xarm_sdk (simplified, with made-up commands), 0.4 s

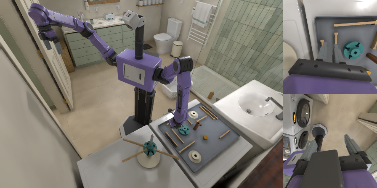R 431 -413 581, 0 0 -100, 0 -100 0, 94. L 263 427 91, -11 -14 -98, -74 67 -1, 22. Base. Camera 904 461 1022, -64 -31 -70, -48 88 4
right.set_servo_cartesian([430.8, -413.0, 581.2, -179.9, 0.0, 0.0])
right.set_gripper_position(850)
left.set_servo_cartesian([262.8, 426.7, 91.5, -179.4, -10.4, -132.0])
left.set_gripper_position(198)
base.move(0.0, 0.0, 0.0)

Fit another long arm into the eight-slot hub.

right.set_servo_cartesian([430.9, -413.5, 581.0, -179.9, 0.0, 0.0])
left.set_servo_cartesian([252.1, 467.1, 60.1, -179.9, -11.8, -120.3])
